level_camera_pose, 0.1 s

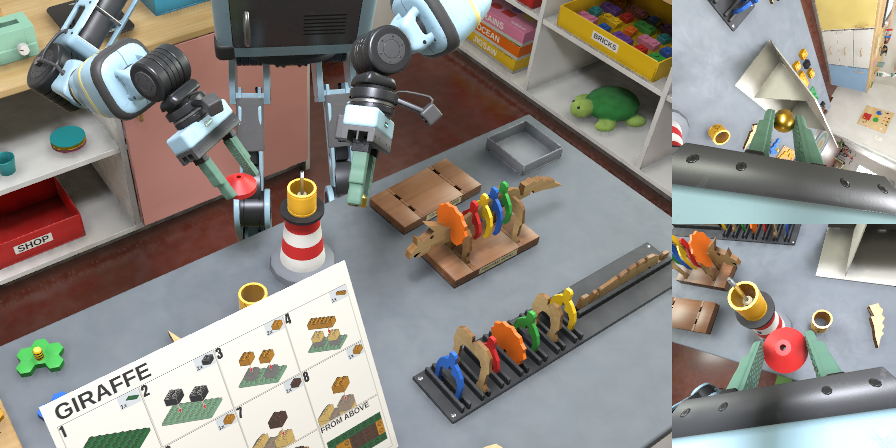R -138 873 1005, 56 76 -32, -50 0 -86, 52. L 48 778 865, -14 70 -70, -28 -71 -65, 24. Base. Camera 1064, 1 69 72, 100 -2 0
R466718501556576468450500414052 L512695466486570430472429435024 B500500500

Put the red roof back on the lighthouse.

R467708503555576467448501415047 L512695466486570430472429435000
